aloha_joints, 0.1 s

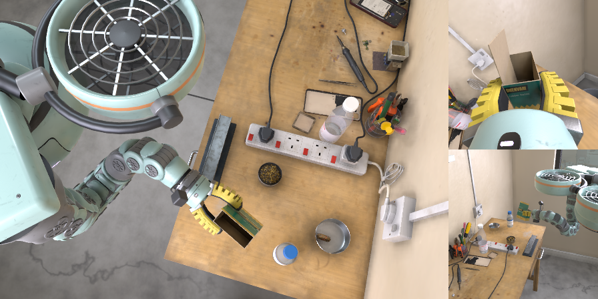R joints -110 1 -10 36 -93 -27 53, 401 294 925, 90 38 -19, 30 -89 -35, 47. Torso joints 490. Camera 506 230 1747, -28 15 -95, 49 87 0
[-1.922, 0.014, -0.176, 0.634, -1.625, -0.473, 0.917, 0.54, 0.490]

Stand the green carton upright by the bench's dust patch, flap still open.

[-2.136, -0.039, -0.126, 0.629, -1.774, -0.560, 0.905, 0.49, 0.489]
